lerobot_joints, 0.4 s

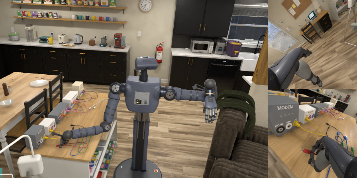R joints 31 8 52 73 -60 -93 114, 368 -637 37, 12 -34 -93, -96 -29 -2, 0, tips 17 36 106, 19 53 108, 7 44 67, -10 41 60, -21 40 54. L joints 8 88 34 111 90 -95 20, 411 452 472, 0 0 -100, -100 0 0, 96, tips 15 12 123, 21 -106 124, 4 -106 125, -13 -107 122, -28 -104 102. Torso joints 802. Base. Camera 1641 80 1198, -90 -9 -42, -11 99 4
{"right_j1.pos": 30.9, "right_j2.pos": 7.6, "right_j3.pos": 52.2, "right_j4.pos": 73.3, "right_j5.pos": -60.5, "right_j6.pos": -92.6, "right_j7.pos": 113.6, "right_grip.pos": 0, "right_thumb_x.pos": 17.4, "right_thumb_y.pos": 36.1, "right_thumb_z.pos": 106.0, "right_index_x.pos": 18.9, "right_index_y.pos": 53.3, "right_index_z.pos": 107.9, "right_middle_x.pos": 6.7, "right_middle_y.pos": 43.6, "right_middle_z.pos": 67.5, "right_ring_x.pos": -9.7, "right_ring_y.pos": 40.7, "right_ring_z.pos": 59.9, "right_little_x.pos": -21.5, "right_little_y.pos": 40.3, "right_little_z.pos": 54.2, "left_j1.pos": 8.0, "left_j2.pos": 88.3, "left_j3.pos": 34.1, "left_j4.pos": 111.2, "left_j5.pos": 90.5, "left_j6.pos": -95.3, "left_j7.pos": 20.3, "left_grip.pos": 100, "left_thumb_x.pos": 15.0, "left_thumb_y.pos": 12.0, "left_thumb_z.pos": 123.1, "left_index_x.pos": 21.1, "left_index_y.pos": -105.7, "left_index_z.pos": 124.2, "left_middle_x.pos": 4.0, "left_middle_y.pos": -106.2, "left_middle_z.pos": 125.3, "left_ring_x.pos": -12.6, "left_ring_y.pos": -106.9, "left_ring_z.pos": 121.5, "left_little_x.pos": -28.2, "left_little_y.pos": -104.4, "left_little_z.pos": 102.2, "t1.pos": 802.0, "forward.pos": 0.0, "left.pos": 0.0, "turn_left.pos": 0.0}

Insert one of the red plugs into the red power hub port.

{"right_j1.pos": 25.6, "right_j2.pos": 0.8, "right_j3.pos": 60.1, "right_j4.pos": 99.3, "right_j5.pos": -40.4, "right_j6.pos": -89.7, "right_j7.pos": 94.0, "right_grip.pos": 0, "right_thumb_x.pos": 17.6, "right_thumb_y.pos": 38.9, "right_thumb_z.pos": 104.8, "right_index_x.pos": 19.2, "right_index_y.pos": 51.3, "right_index_z.pos": 106.8, "right_middle_x.pos": 6.7, "right_middle_y.pos": 43.6, "right_middle_z.pos": 67.3, "right_ring_x.pos": -9.8, "right_ring_y.pos": 40.4, "right_ring_z.pos": 59.7, "right_little_x.pos": -21.1, "right_little_y.pos": 40.3, "right_little_z.pos": 54.2, "left_j1.pos": 8.0, "left_j2.pos": 88.3, "left_j3.pos": 34.1, "left_j4.pos": 111.2, "left_j5.pos": 90.5, "left_j6.pos": -95.3, "left_j7.pos": 20.3, "left_grip.pos": 100, "left_thumb_x.pos": 15.0, "left_thumb_y.pos": 12.0, "left_thumb_z.pos": 123.1, "left_index_x.pos": 21.1, "left_index_y.pos": -105.6, "left_index_z.pos": 124.2, "left_middle_x.pos": 4.0, "left_middle_y.pos": -106.2, "left_middle_z.pos": 125.3, "left_ring_x.pos": -12.6, "left_ring_y.pos": -106.9, "left_ring_z.pos": 121.5, "left_little_x.pos": -28.2, "left_little_y.pos": -104.4, "left_little_z.pos": 102.2, "t1.pos": 802.0, "forward.pos": 0.0, "left.pos": 0.0, "turn_left.pos": 0.0}
